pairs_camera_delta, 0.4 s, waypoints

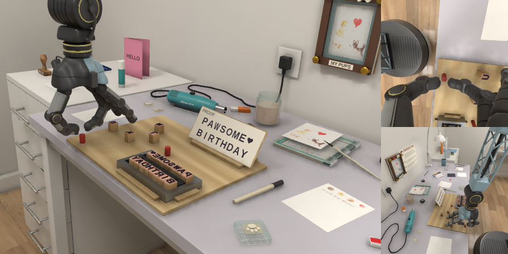R -253 8 893, -6 92 38, 70 -23 67, 14, tips 0 -20 158, 30 124 158, 0 17 160, -30 123 158. Base. Camera 399, 5 -92 -38

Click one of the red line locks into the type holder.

position x=+0 y=+8 z=+4 rotation rx=+0.0 ry=+0.0 rz=+0.0 grip=-3 thumb thumb_x=+0 thumb_y=+1 thumb_z=+0 index index_x=+0 index_y=+1 index_z=+0 middle middle_x=+0 middle_y=-2 middle_z=-1 ring ring_x=+0 ring_y=+0 ring_z=+0 | base forward=+0 left=+0 turn_left=+0.0
